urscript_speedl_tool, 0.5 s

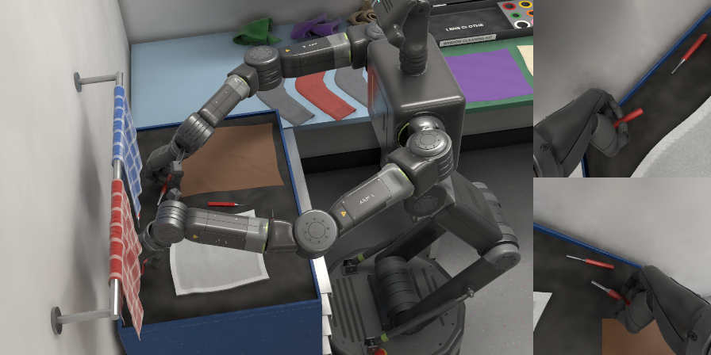R -343 1300 1247, 0 100 0, -97 0 25, 0, tips 18 35 106, 19 56 108, 6 45 65, -10 43 57, -22 41 52. L -372 1300 980, 0 100 0, 100 0 -10, 0, tips 18 -35 106, 19 -56 108, 6 -44 64, -10 -42 57, -22 -41 52. Base. Camera 2286, -4 72 70, 100 6 0

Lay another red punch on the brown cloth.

speedl(in_tool([-0.065, -0.026, -0.002, 0.00, -0.01, -0.18]), a=5) # right
rq_move(255) # right
set_thumb([0.000, 0.000, 0.000]) # right
set_index([0.000, 0.000, 0.000]) # right
set_middle([0.000, 0.000, 0.000]) # right
set_ring([0.000, 0.000, 0.000]) # right
set_little([0.000, 0.000, 0.000]) # right
speedl(in_tool([0.001, -0.001, 0.000, 0.00, 0.00, 0.00]), a=5) # left
rq_move(254) # left
set_thumb([-0.001, -0.003, 0.000]) # left
set_index([0.001, 0.002, -0.001]) # left
set_middle([0.000, 0.000, 0.000]) # left
set_ring([0.000, 0.000, 0.000]) # left
set_little([0.000, 0.000, 0.000]) # left
set_base([0.000, 0.000, 0.000])
